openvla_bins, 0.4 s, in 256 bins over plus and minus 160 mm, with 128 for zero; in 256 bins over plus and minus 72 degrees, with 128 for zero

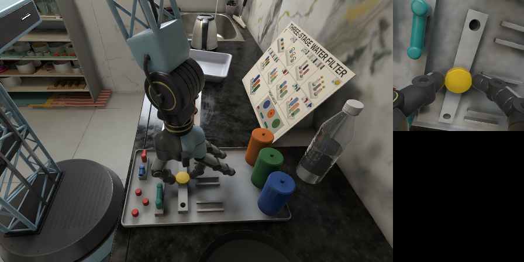R -37 118 569, 0 72 69, 97 -18 19, 35, tips 0 -30 176, 30 123 158, 0 28 178, -30 125 157. Base. Camera 516, 3 -72 -69

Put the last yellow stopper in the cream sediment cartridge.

128 128 128 128 128 128 28 128 136 125 128 122 133 128 113 123 128 122 133 128 128 128
